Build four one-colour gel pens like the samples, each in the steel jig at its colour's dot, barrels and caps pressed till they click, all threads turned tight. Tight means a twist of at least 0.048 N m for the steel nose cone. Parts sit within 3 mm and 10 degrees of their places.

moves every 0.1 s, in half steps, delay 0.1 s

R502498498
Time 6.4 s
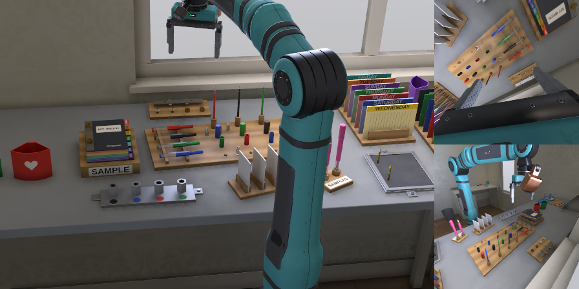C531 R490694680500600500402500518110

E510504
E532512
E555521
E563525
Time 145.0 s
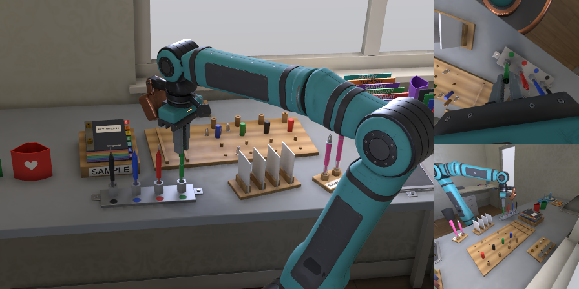C531 R484729616502600499440501420012

R500524500
R500516497
hold
hold
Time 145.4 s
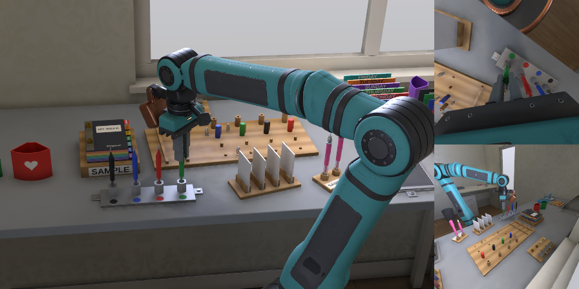C531 R484734616502600499440501420012

hold
R499500498499500498511
hold
hold
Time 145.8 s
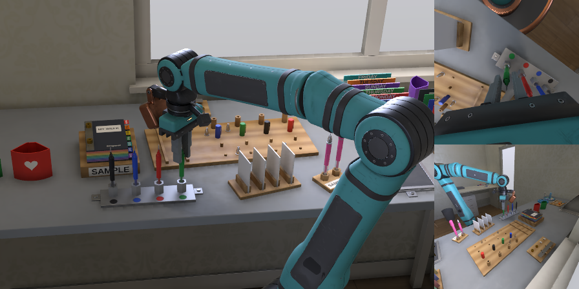C531 R484734616502600499440501420023

hold
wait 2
R500472497
R503446500
R510416510501494502500
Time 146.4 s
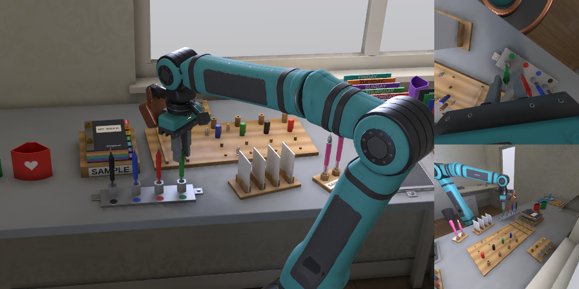C531 R484732616502600499440501420023

R523406525501486502503
R546428550501476502500
R567462575500470500500
R580502591500468500500
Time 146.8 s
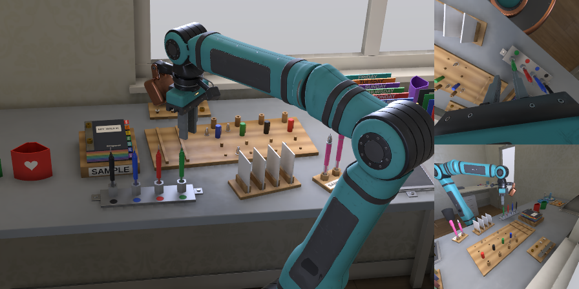C531 R489719621501600500448500415026

R587526598500468500500
R586544597502466499500
R585554595502466499500
R582564592502466499500
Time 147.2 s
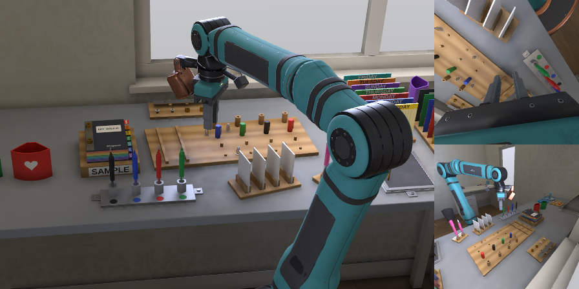C531 R503723637501600500465500406026

R580570587503466501500
R573580581502466501500
R566586571502468500500
R546586551500474500500
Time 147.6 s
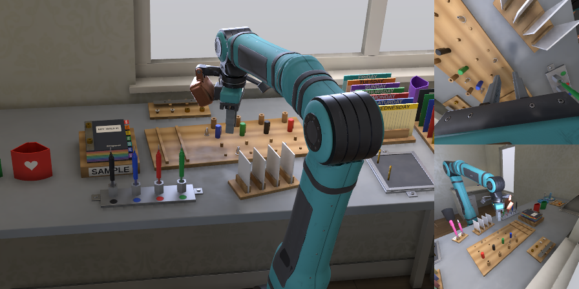C531 R516735652499600500484500401026

R528576528500482500500
R513554511
hold
R502508500502498498500
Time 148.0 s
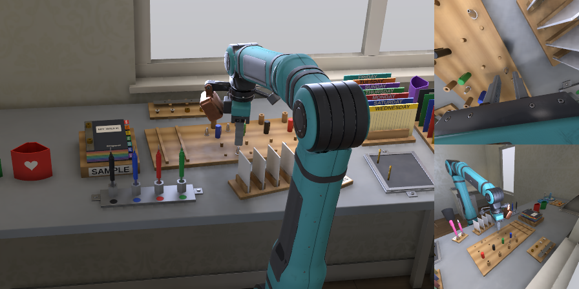C531 R521746658499600500494500400026

hold
hold
hold
R500518498
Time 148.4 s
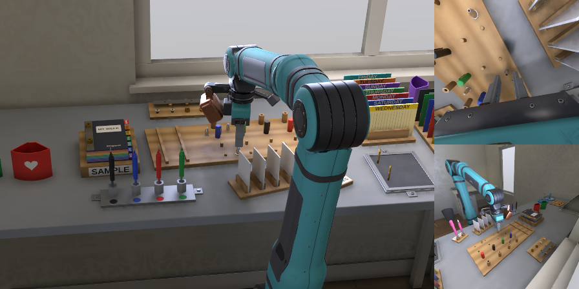C531 R521747658500600500495500400026

R500536498
R500542498
R500534500
R500520498
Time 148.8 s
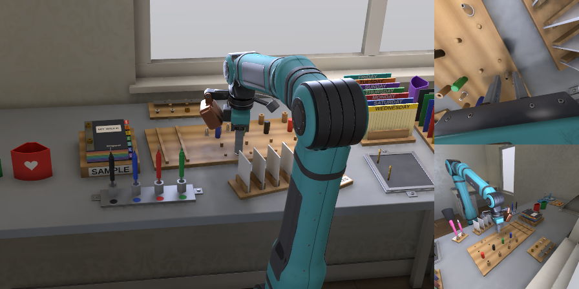C531 R521753658500600500495500400026

R500510498
R500504498
hold
hold
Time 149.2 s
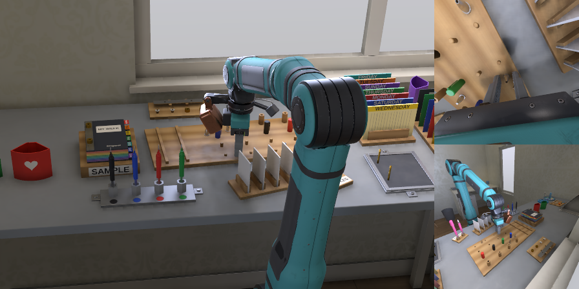C531 R521755658500600500495500400026

R500498498500500500474
hold
hold
hold
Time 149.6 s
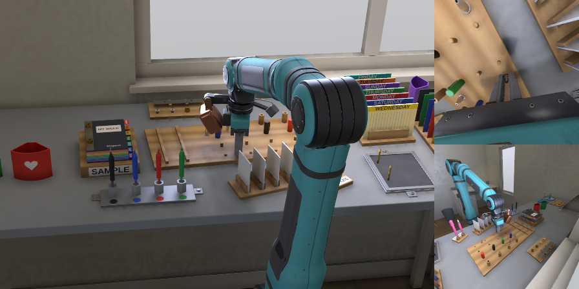C531 R521755658500600500495500400010

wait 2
R496474496500498500500
R488448491500492500500
R463424476500482500500
R436416458500472500500
R414418445500464500500
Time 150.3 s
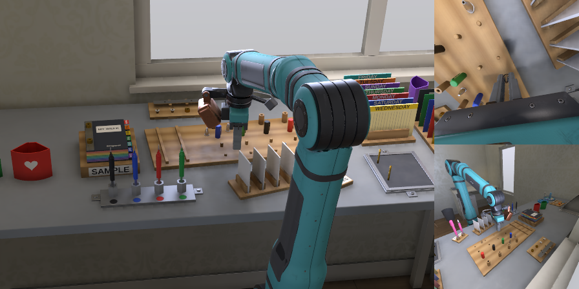C531 R519748656500600500499500400010

R400424436500462502500
R394430432498460502500
R391434431498460502500
R390438430498460502500
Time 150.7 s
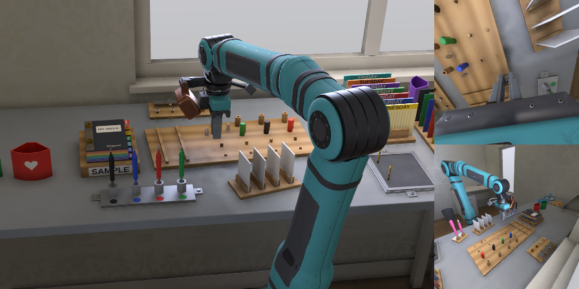C531 R503735647500600501520501402010

R389442428499462502500
R387446428499462502500
R385448426498462499500
R384450427498460499500
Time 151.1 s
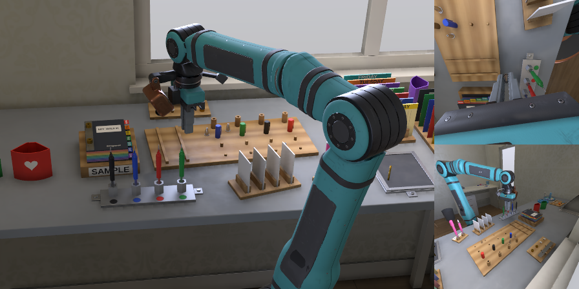C531 R485726635500600501542500409010

R383454426497460501500
R381456426499460502500
R382462425499460502500
R381472425499462502500
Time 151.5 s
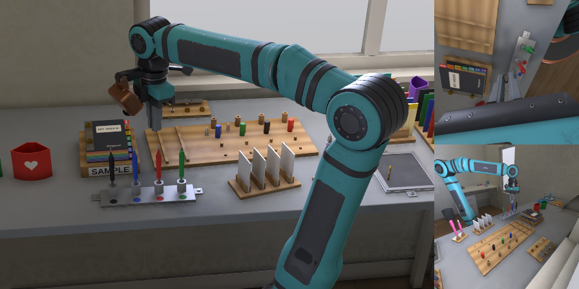C531 R465718624501600500562500421010

R385484428497462500500
R411512443497470500500
R442532463500478500500
R473534480
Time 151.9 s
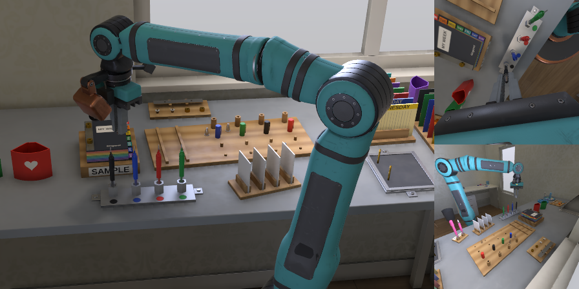C531 R446715612501600500577499436010

hold
hold
hold
hold
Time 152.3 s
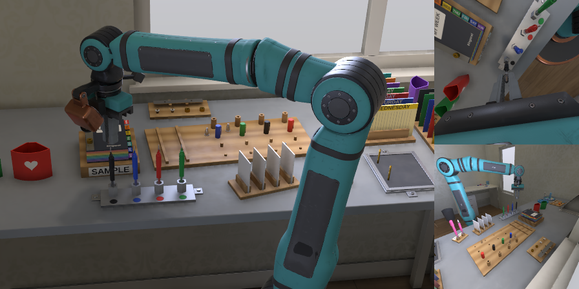C531 R443719610501600500580500440010

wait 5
R503508498
R504518499
R504532499
R502538499
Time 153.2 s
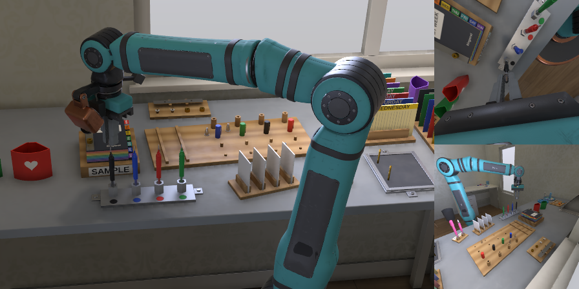C531 R443721610501600500580499440010

R500536497
R500528497
R500516497
R503510498
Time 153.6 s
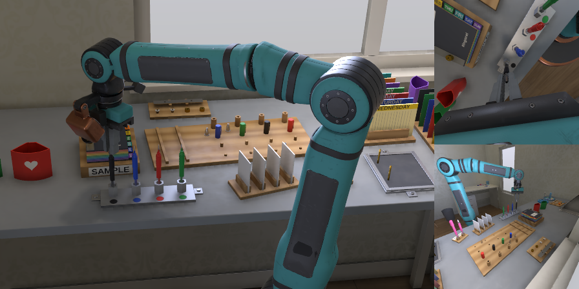C531 R443727610501600500580500440010

hold
hold
hold
hold
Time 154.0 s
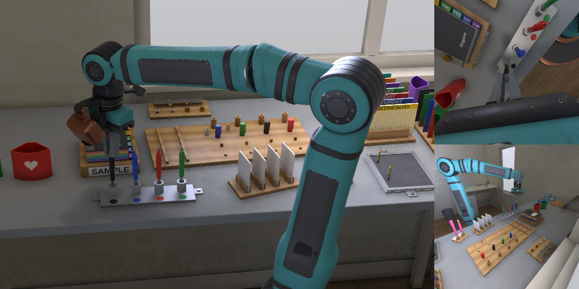C531 R443728610501600500580500440010

hold
R500500497500544500500
R500500497500588500500
R502500499500620500500
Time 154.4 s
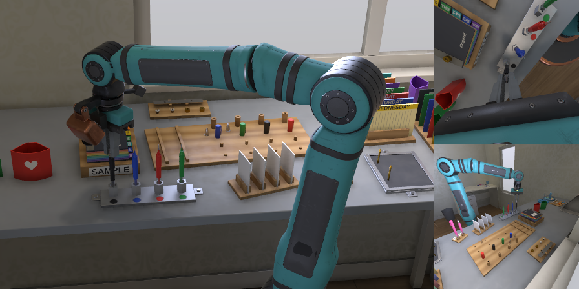C531 R443728610501600500577500436010

R501500499501632499500
R501500498503634499500
R501500498503636499500
R502500498502636500500
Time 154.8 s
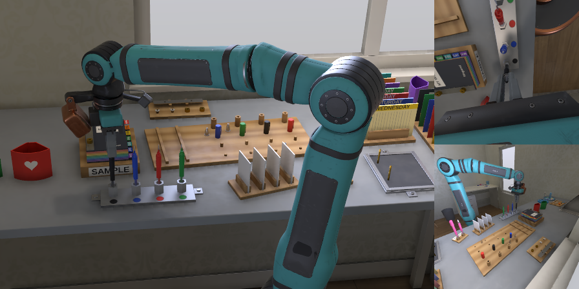C531 R443728610501600500515499401010

R502500498502636500500
R501500498502636500500
R501500497504636498500
R502500499504636499500
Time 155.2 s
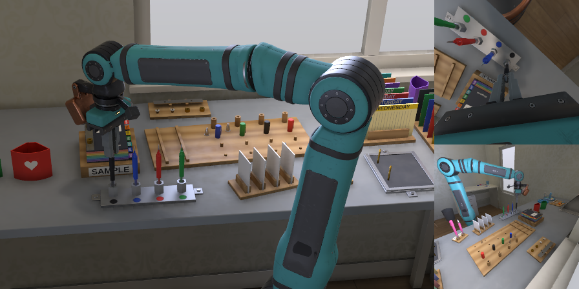C531 R443728610501600499441500420010

R501500499503634500500
R501500498503634499500
R501500498503636499500
R502500498502636498500
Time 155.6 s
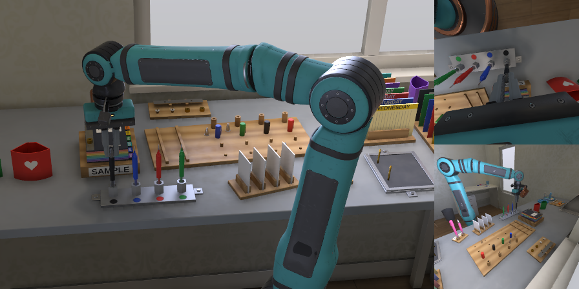C531 R443728610500600499401500485010

R502500498502636500500
R501500498502636500500
R502500499502636499500
R502500499502636499500
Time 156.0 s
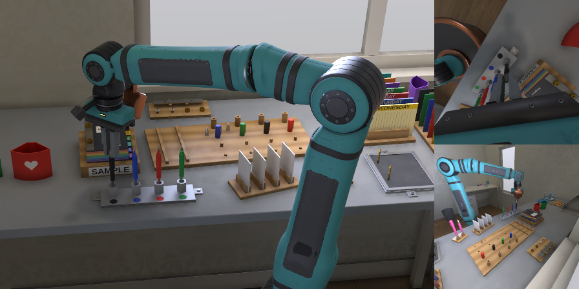C531 R443728610500600500420500560010

R501500499501636499500
R501500498501634498500
R501500498503628499510
R500500498502592500500
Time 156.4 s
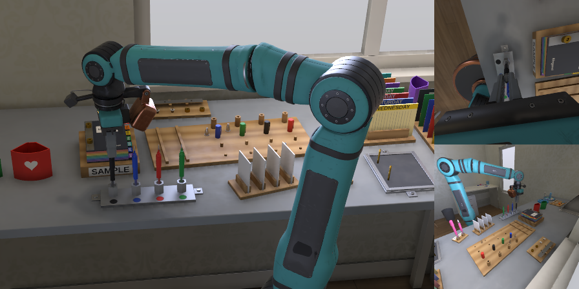C531 R443728610501600500486500599010

hold
R502496498
R501496498500496500500
R501496498500456500500
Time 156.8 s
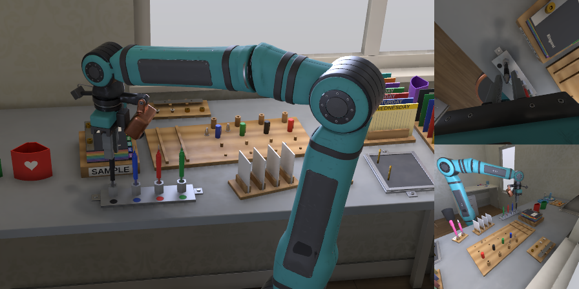C531 R443729610501600500526500597020

R501496498500410500500
R502496498498378500500
R502496498498364500500
R500498498500360500500
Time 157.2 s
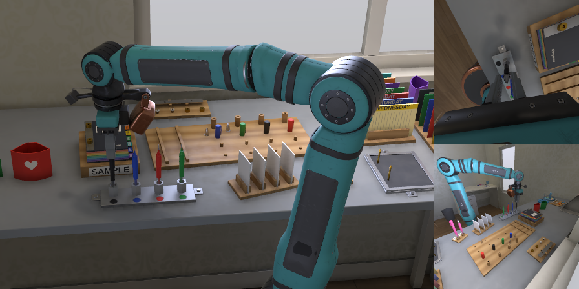C531 R443728610501600500486500599020

R501498496500358500500
R502496497500358500500
R501496496499360501500
R501496497498360501500
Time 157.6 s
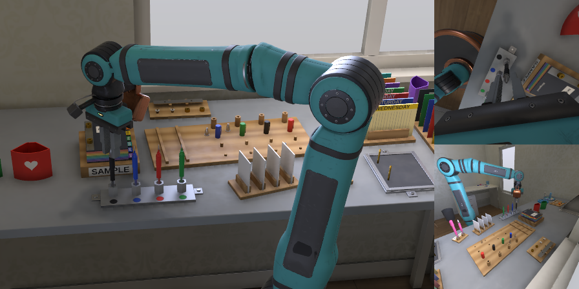C531 R443728610501600500418501557020

R501496497498360501500
R502496498500360500500
R502498498500358500500
R502498498500358500500
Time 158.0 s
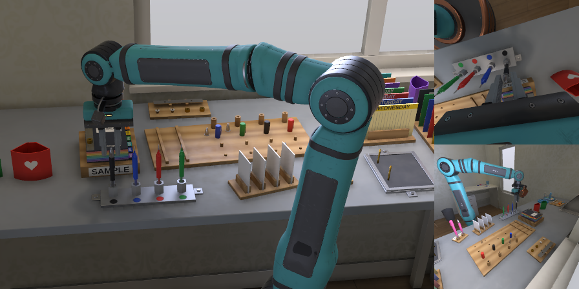C531 R443728610501600500402501479020

R501498498497358501500
R501498498497360500500
R501498499499360501500
R501498497498360501500
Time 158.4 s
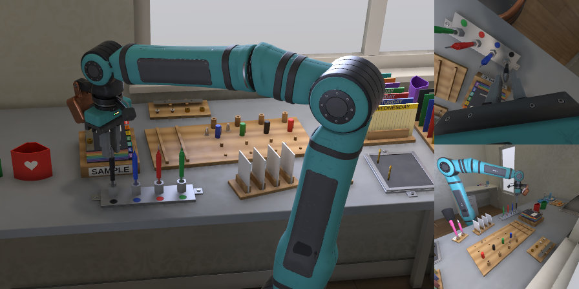C531 R443728610501600500450500413020

R501498497498360501500
R502498498498360500500
R502498498500360500500
R502498499500358500500
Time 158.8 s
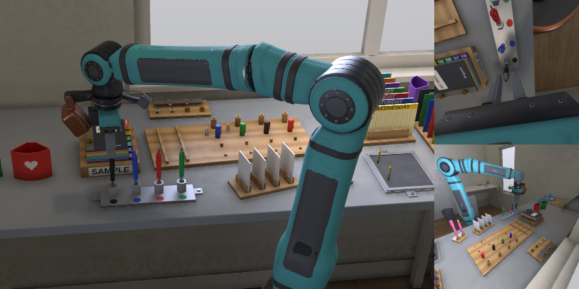C531 R443728610501600500529500404020

R501498498500358500500
R501498498497358500500
R500496497497360500500
R501496497498360501500
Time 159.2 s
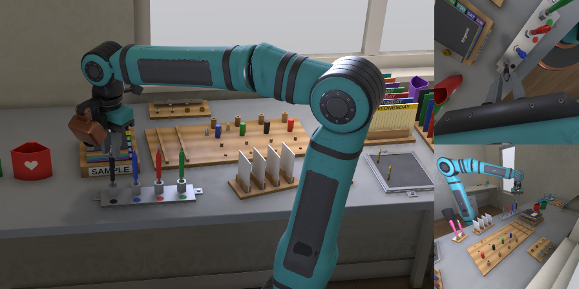C531 R443728610501600500590499457020

R501498498500360500500
R502498498500360500500
R502498498500366500500
R501498498498404499500
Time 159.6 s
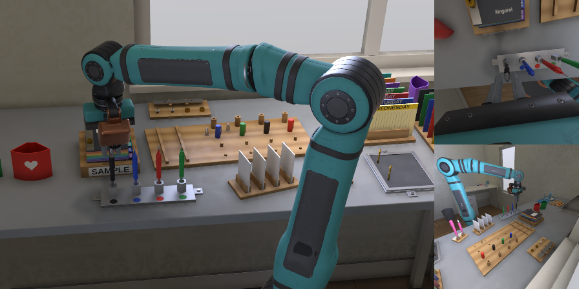C531 R443728610501600500593499537020

hold
hold
hold
hold
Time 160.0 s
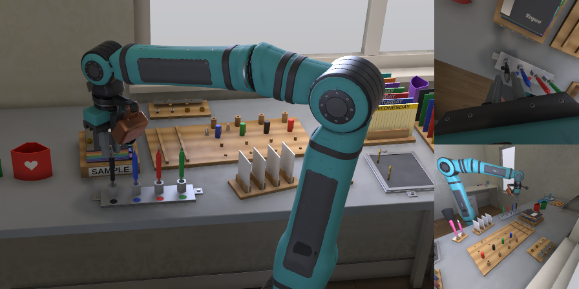C531 R443728610501600500570500571020

hold
R503498497501500501480
hold
hold
hold
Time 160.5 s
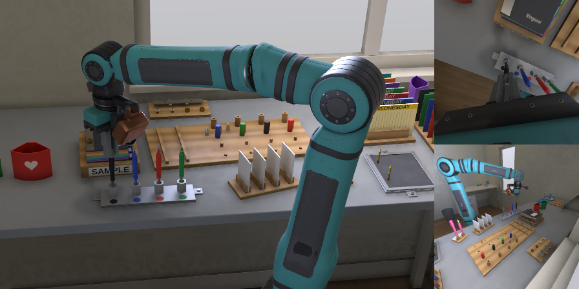C531 R443728610500600500570500571010

R501498499500524500500
R501498499501568499500
R501498499501608499500
R501498498501630498500
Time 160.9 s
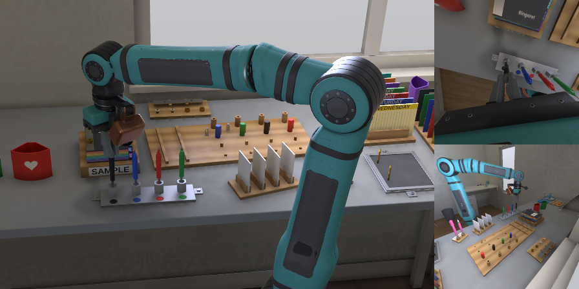C531 R443728610501600500584499555010

R501498498502638501500
R501498498502640501500
R502498498502642500500
R502498498502642500500
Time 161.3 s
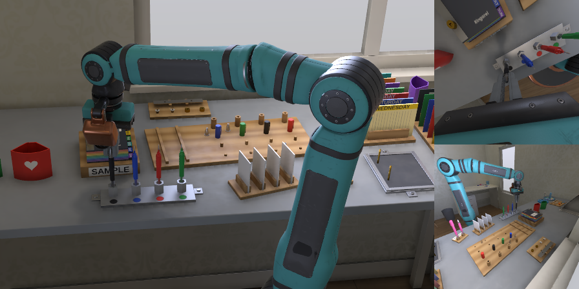C531 R443728610501600500598499478010

R501498497502642499500
R501498497502640499500
R501498499503640500500
R501498498503640500500
